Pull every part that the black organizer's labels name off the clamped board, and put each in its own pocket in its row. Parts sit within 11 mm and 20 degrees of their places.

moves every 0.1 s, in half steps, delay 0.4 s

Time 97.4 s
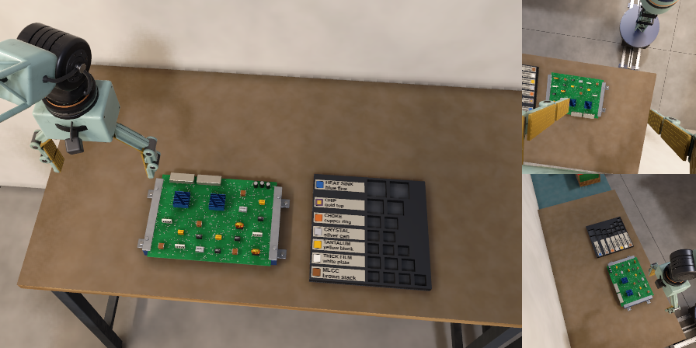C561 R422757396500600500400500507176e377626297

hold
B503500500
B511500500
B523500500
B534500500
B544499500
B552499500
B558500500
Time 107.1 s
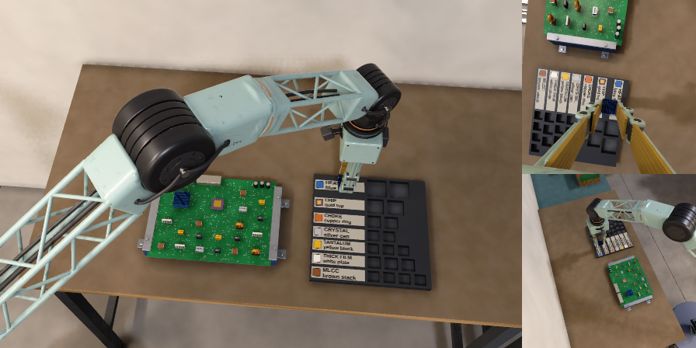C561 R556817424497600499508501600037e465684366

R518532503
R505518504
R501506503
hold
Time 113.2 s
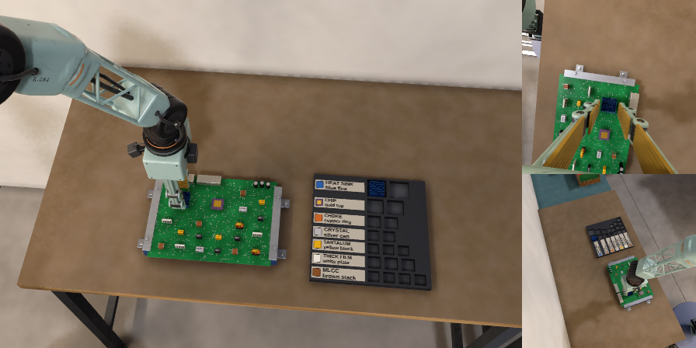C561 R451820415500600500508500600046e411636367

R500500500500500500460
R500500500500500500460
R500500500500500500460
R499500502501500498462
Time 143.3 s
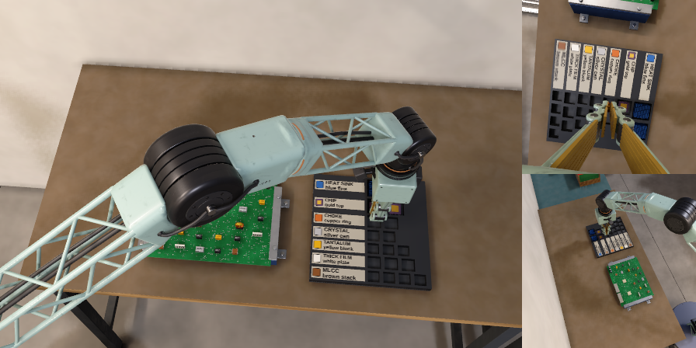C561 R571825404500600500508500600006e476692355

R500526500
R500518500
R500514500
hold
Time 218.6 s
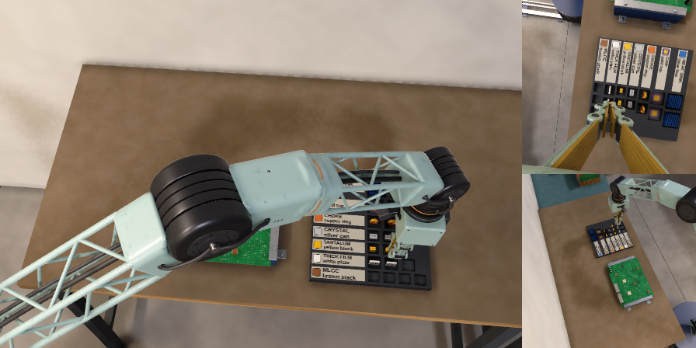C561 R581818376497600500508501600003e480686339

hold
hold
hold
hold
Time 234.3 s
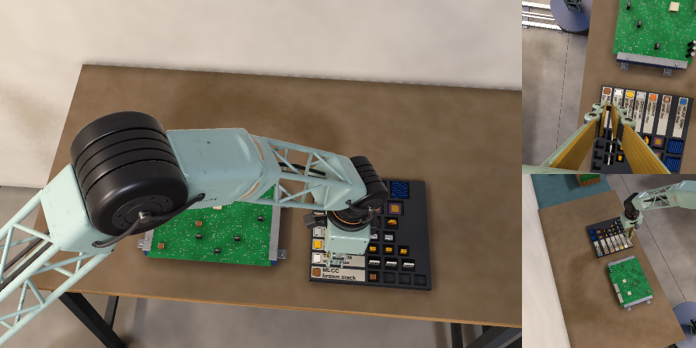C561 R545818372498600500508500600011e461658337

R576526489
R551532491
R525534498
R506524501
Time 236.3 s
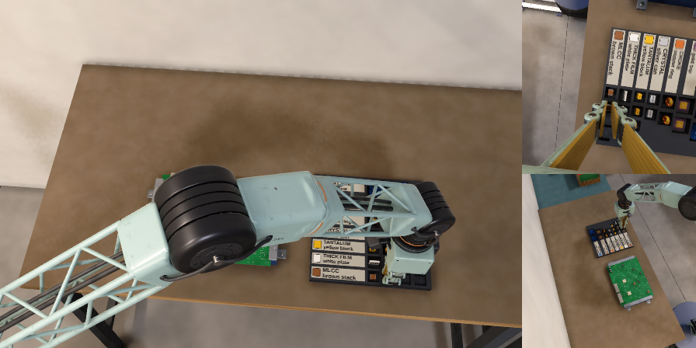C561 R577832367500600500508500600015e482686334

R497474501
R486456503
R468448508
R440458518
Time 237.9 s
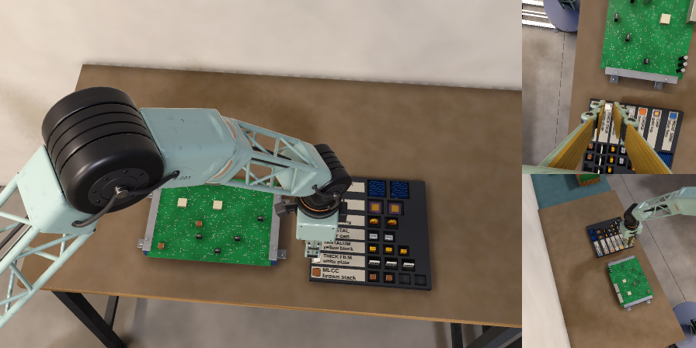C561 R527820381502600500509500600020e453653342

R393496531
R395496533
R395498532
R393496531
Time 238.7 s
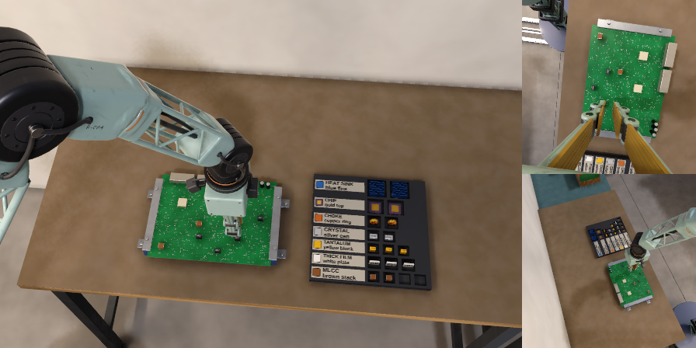C561 R482818394502600500508500600020e429638352

R479520508
hold
hold
R500500500
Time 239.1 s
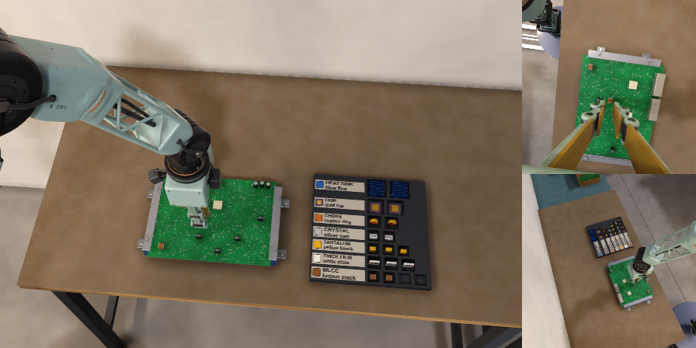C561 R462819400502600500508500600020e418634357

hold
R500502500
hold
R500508500
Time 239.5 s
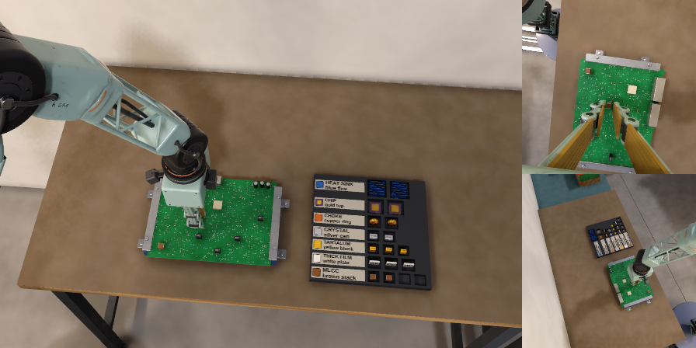C561 R462821400500600500508500600020e419635358

R500522500
R502528501
R502522501
R500510500
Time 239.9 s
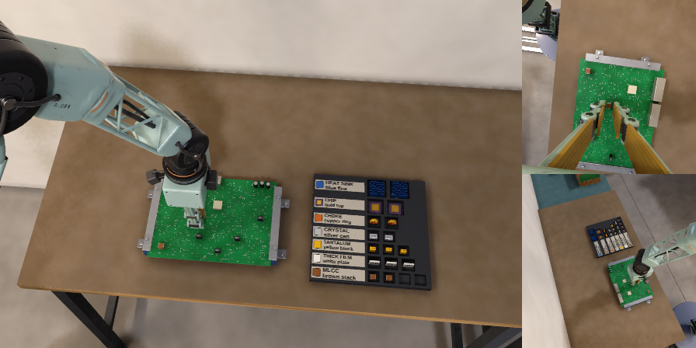C561 R462822400500600500508500600020e419635359

hold
hold
hold
R500500500500500500480
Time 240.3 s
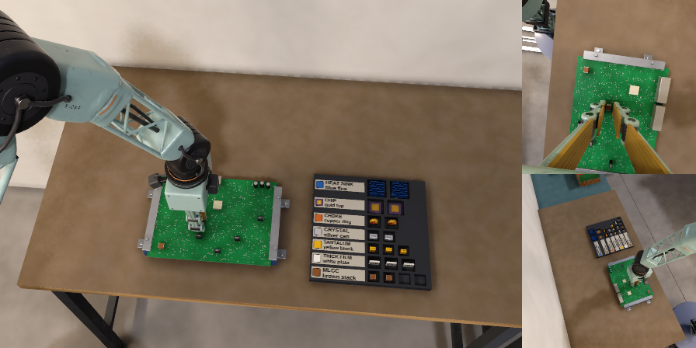C561 R462826400500600500508500600020e422638361

hold
hold
hold
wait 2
R500496500
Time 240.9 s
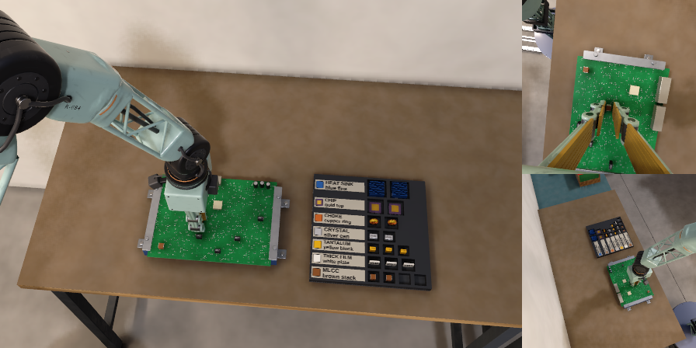C561 R462826400500600500508500600012e422638361

R500490500
R500476500
R500460500
R514460497
R537462490
R566474482
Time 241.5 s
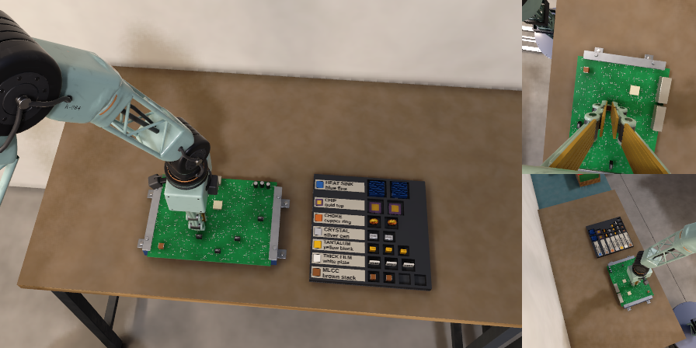C561 R462826400500600500508500600011e421638361

R589488475
R603500472
R606504471
R604504470
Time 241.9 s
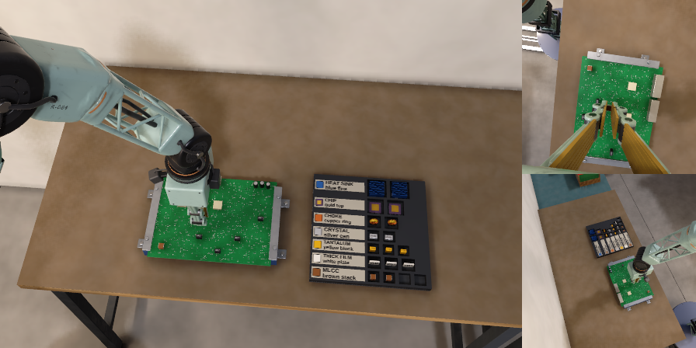C561 R465818399500600500508500600011e419634356

R604504470
R604506470
R606506471
R606506471
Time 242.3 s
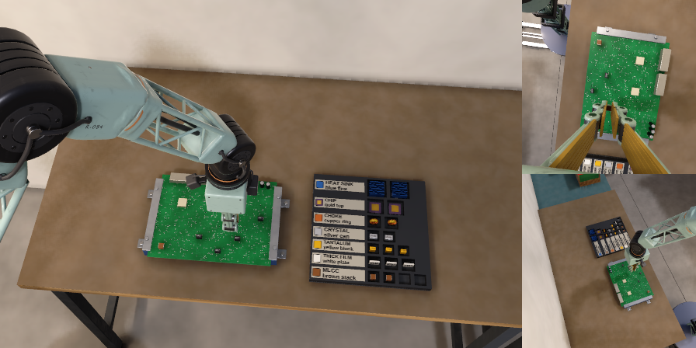C561 R488816393498600500508500600011e433639349

R607504469
R607504469
R606504471
R606504471
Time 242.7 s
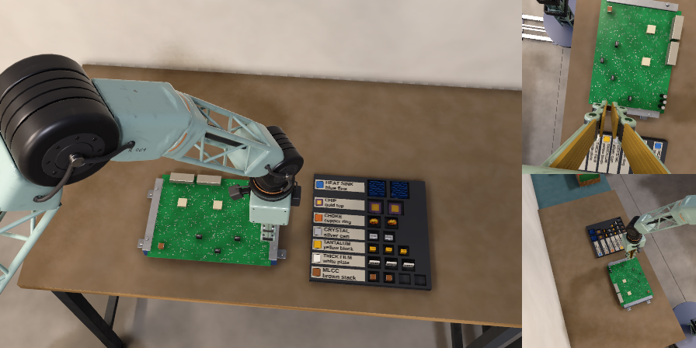C561 R510817387498600500508500600011e445647345

R604506470
R604506470
R606506471
R606506471
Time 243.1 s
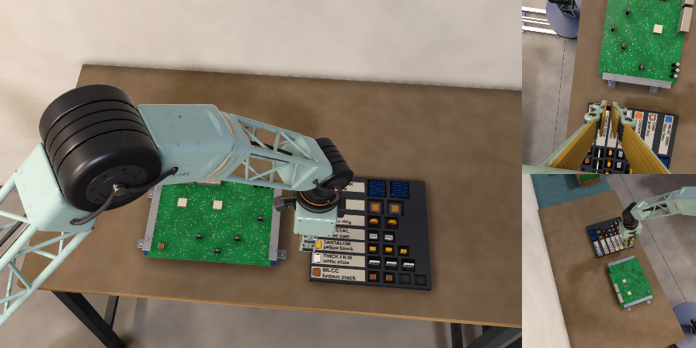C561 R530817382498600500508500600011e454653342

R606506471
R603506472
R603506472
R593514475
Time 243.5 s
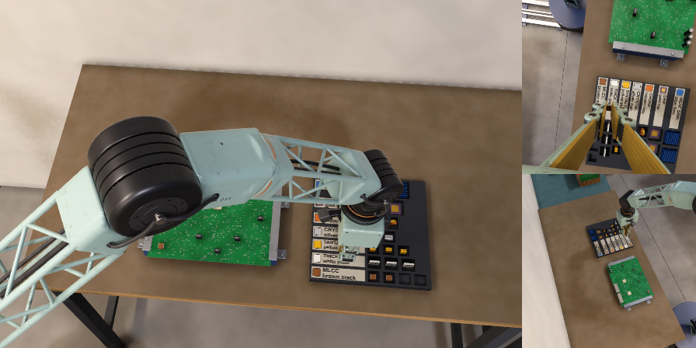C561 R552818376498600500508500600011e466665338

R576526480
R549532488
R524532495
R507524499
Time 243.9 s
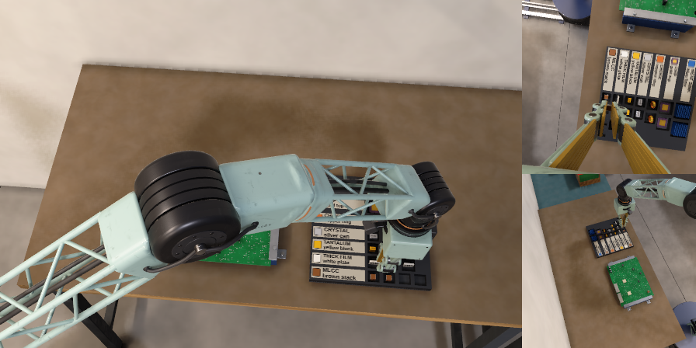C561 R574819370498600500508500600011e478680334

hold
hold
hold
hold
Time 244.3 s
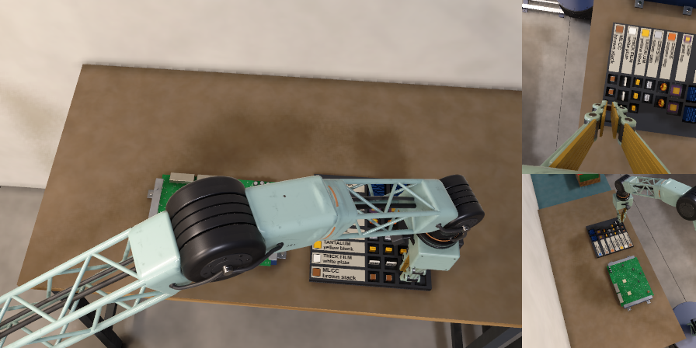C561 R586824366498600500508500600011e485691333

R500518500
R502532501
R502534501
R499518502
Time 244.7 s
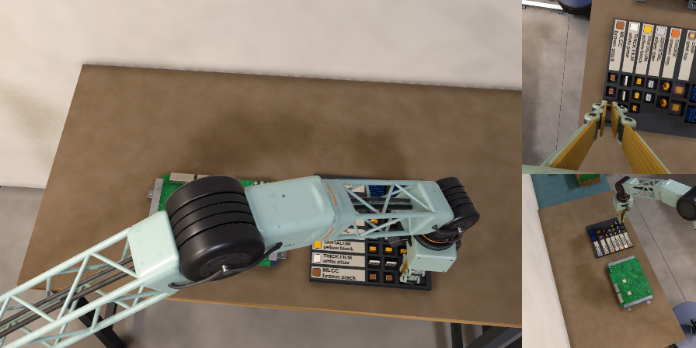C561 R586826366500600500508500600011e485691333

hold
R500502500501500498510
R500500500500500500509
hold
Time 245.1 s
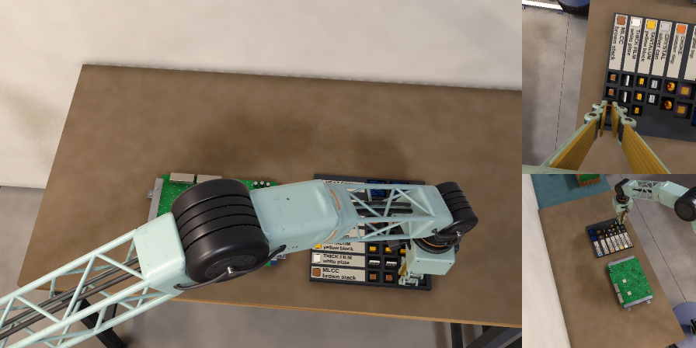C561 R586831366499600500508500600011e486694333

hold
R500498500
R502486501
R498472499
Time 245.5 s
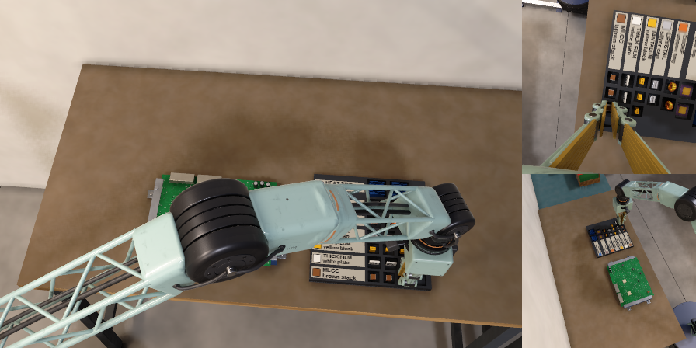C561 R586832367500600500508500600013e486694333

R484456502
R465450505
R433460510
R406478512
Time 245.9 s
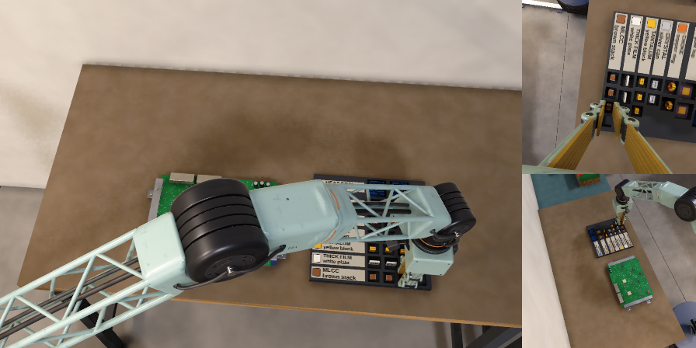C561 R586831367500600500508500600020e486694333

R389492516
R385494514
R387494515
R387496515
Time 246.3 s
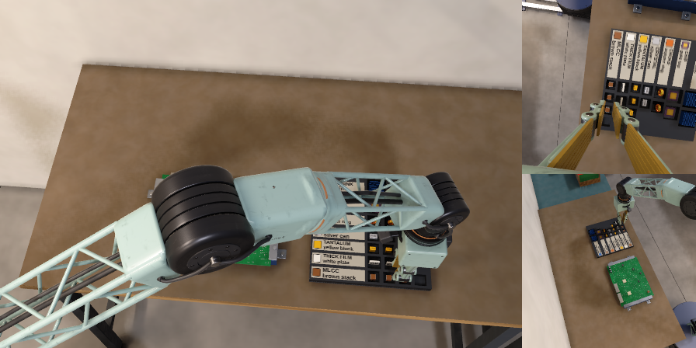C561 R579822368500600500509500600020e480682333

R386496517
R386496517
R387496515
R385498514
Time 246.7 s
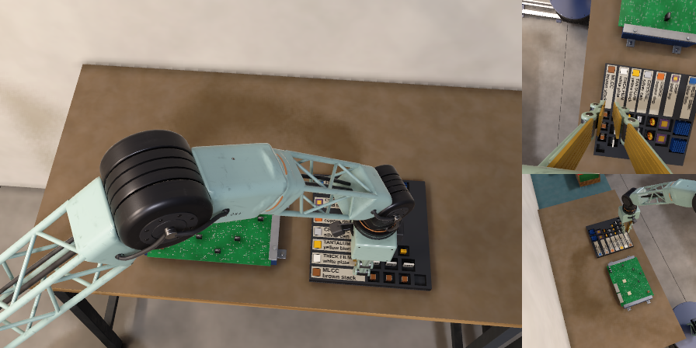C561 R555820371502600501508499600020e466664335

R387498515
R387496515
R387496515
R386496517
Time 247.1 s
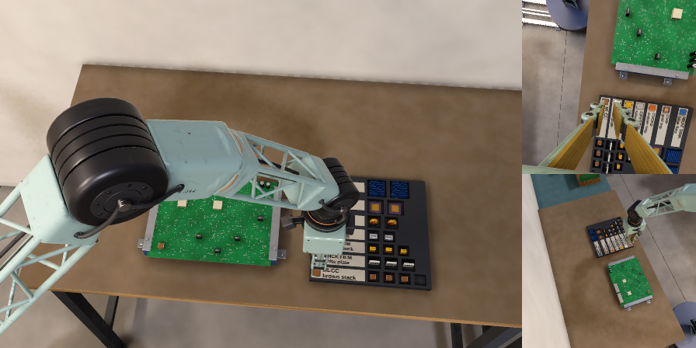C561 R531820374502600500508499600020e454651338

R386498517
R389498516
R387498515
R387496515
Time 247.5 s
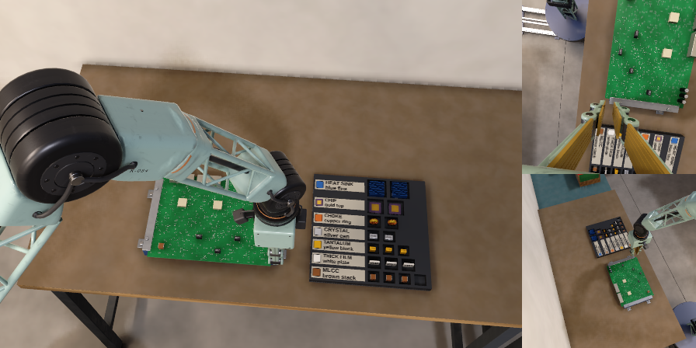C561 R506819377502600500509499600020e441641341

R387496515
R389498516
R386498517
R389498516
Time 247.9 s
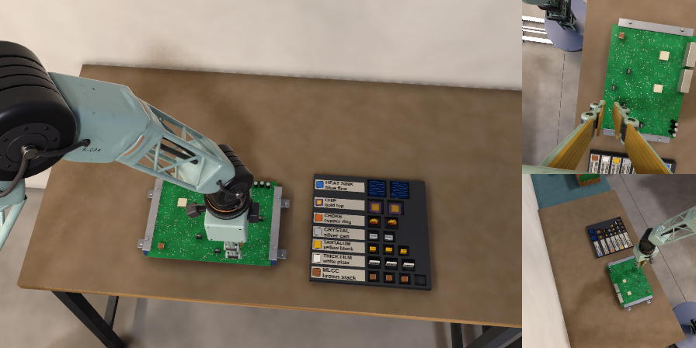C561 R482819380502600500509500600020e429634344

R399502513
R417508512
R449518509
R476522505
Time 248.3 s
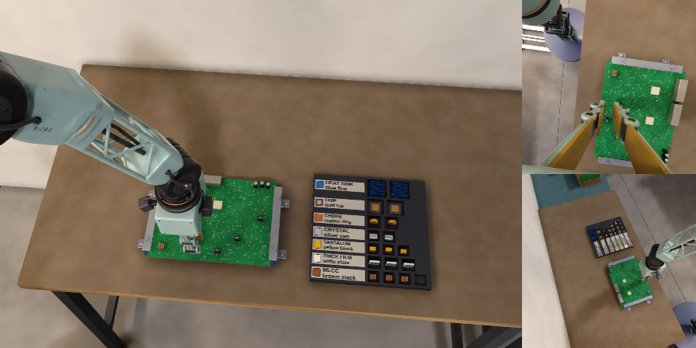C561 R455818383502600500509500600020e413627349

R495516502
hold
hold
hold
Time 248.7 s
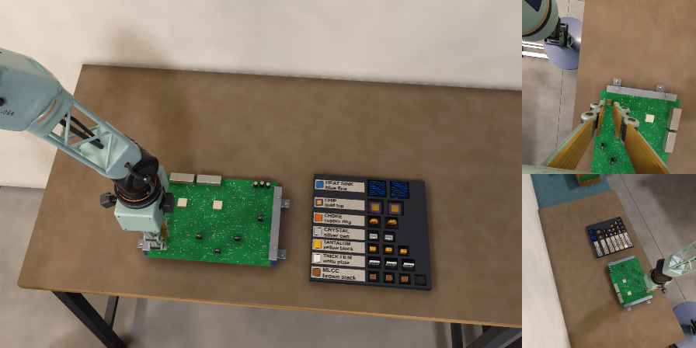C561 R440819385502600500508500600020e407626352

R501516503
R501530503
R502528501
R498516499
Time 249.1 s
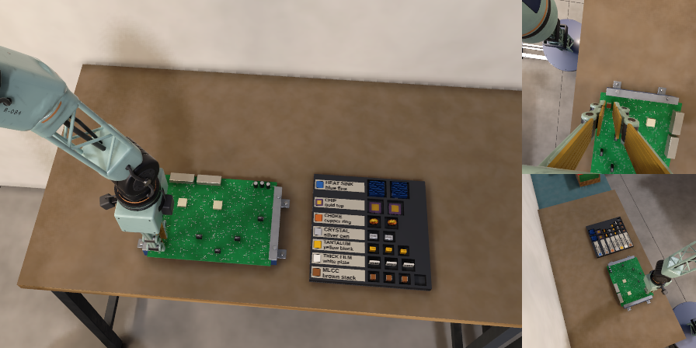C561 R439821385500600500508500600020e409627353

hold
hold
R501500498
R501500498500500500480
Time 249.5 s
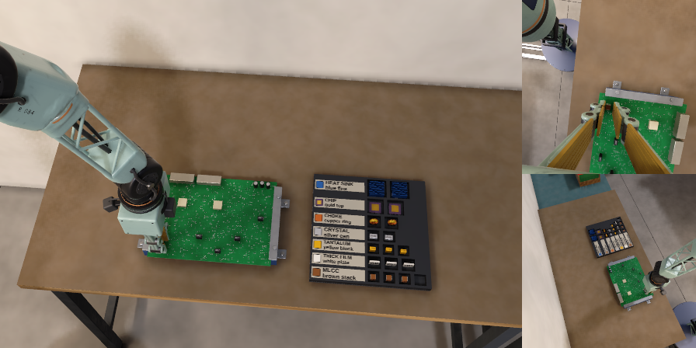C561 R440826386499600500508500600020e412630356

hold
hold
hold
hold
